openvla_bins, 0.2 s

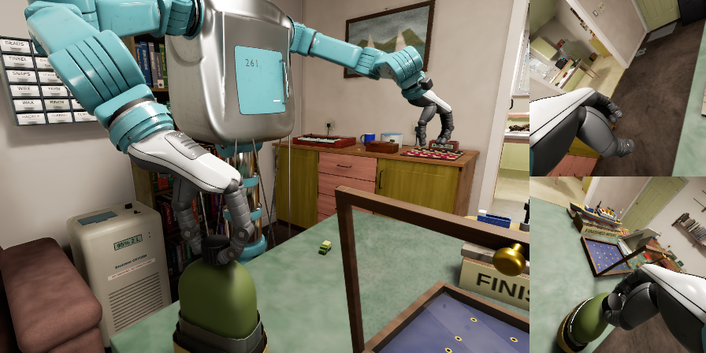R -60 81 332, 4 96 28, 95 5 -32, 24, tips 15 27 124, 21 68 125, 4 65 124. L 458 -98 777, 2 97 25, -97 8 -24, 45, tips 15 -17 125, 22 -77 125, 4 -77 125. Base. Camera 350, -3 -97 -25

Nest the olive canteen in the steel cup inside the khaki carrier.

128 133 129 128 128 128 26 128 128 128 128 128 128 128 128 128 128 128 128 128 128 128 118 128 128 128 128 128 128 128 128 128 128 128 128
